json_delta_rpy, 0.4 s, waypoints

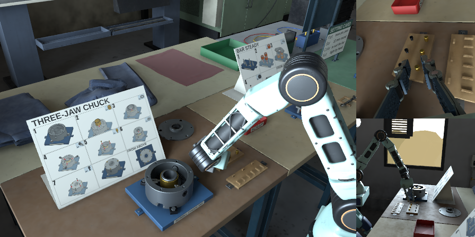R 463 -112 65, 19 -77 -61, -97 -24 0, 25. Camera 69 690 805, 50 -67 -55, -79 -61 3

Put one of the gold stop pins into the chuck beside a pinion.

{"arm": {"position": {"x": 4.5, "y": -10.5, "z": -22.4}, "rotation": {"roll": -0.1, "pitch": 0.2, "yaw": -0.2}}}
